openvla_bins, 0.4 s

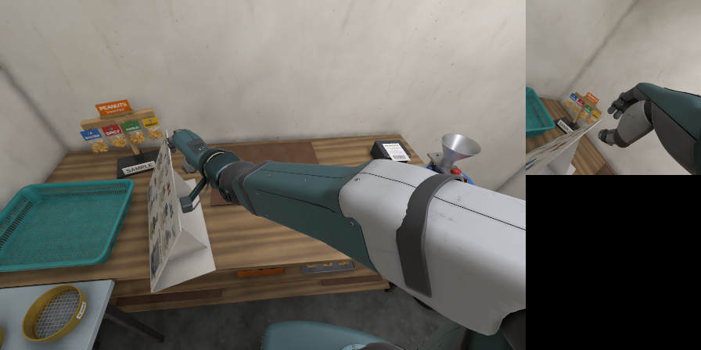R -197 -41 550, -49 20 85, -44 -90 -4, 35, tips 15 22 124, 21 71 125, 4 72 126. Base. Camera 729, 0 -69 -72

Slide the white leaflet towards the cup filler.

126 127 134 83 132 144 97 128 128 128 128 128 128 128 128 128 128 128 128
